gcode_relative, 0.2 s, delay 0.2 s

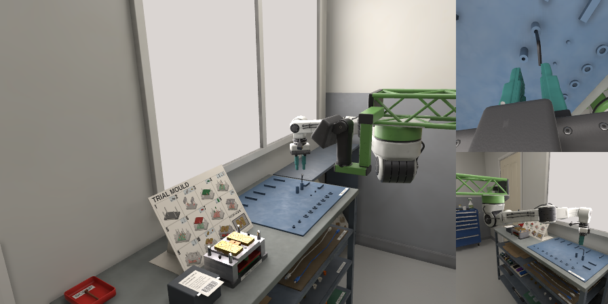R 840 -365 144, -1 0 -100, -83 -56 0, 24. Base. Camera 116 1240 717, 57 -78 -26, -81 -58 -6

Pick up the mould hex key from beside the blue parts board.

G91 G1 X-0.6 Y-2.0 Z-1.6
